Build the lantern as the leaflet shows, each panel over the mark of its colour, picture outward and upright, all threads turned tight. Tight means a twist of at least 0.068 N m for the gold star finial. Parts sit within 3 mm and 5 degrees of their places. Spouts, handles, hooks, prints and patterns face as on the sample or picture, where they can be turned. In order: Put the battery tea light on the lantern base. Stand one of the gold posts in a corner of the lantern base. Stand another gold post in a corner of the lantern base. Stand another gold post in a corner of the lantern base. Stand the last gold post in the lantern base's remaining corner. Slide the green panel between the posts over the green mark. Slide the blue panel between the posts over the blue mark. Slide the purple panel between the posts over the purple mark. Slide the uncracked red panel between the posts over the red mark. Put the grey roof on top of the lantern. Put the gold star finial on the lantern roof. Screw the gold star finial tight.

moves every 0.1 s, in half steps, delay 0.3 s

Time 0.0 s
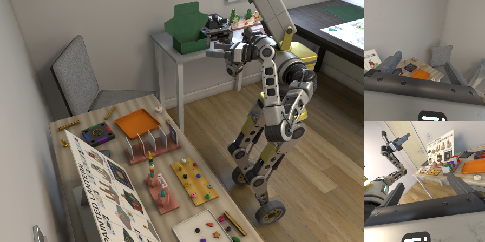C540 R548671615476507403408529525110e582736664 L529634523406507535535519592110e591687460

hold
R500494500 L500494500
R500480500e498480502 L500480500e500480500
R500464500e500464500 L500464500e500464500
R500456500e500456500 L500456500e500456500
R500458500e500458500 L500460500e500460500
R500468500e505466493 L500470500e504468499
R500486500e507484492 L500486500
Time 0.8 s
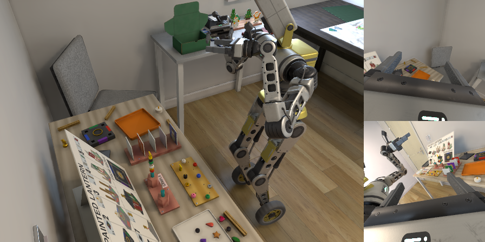C540 R548664615476507403408529525110e582729665 L529627523406507535535519592110e591680460

hold
hold
L500498500
hold
hold
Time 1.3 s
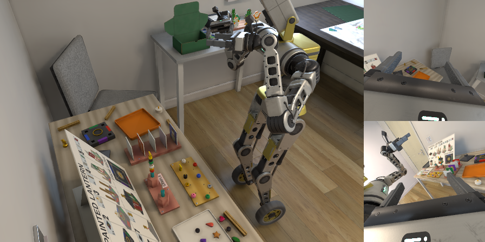C540 R548660615476507403408529525110e583725664 L529623523406507535535519592110e591676460

B500500507
B500500519
B500500534
L502500498 B500500547
R500500498 B500500557
L502500498 B500500565
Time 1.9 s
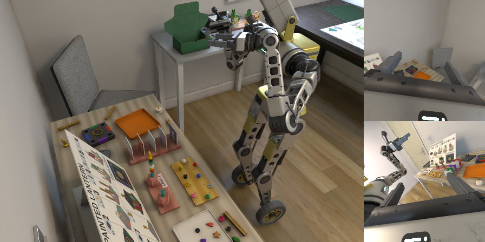C540 R546660613480507402407529521110e578725661 L532623519405507531532519593110e598676459

B500500570
B500500572
B500500570
B500500566
B500500558
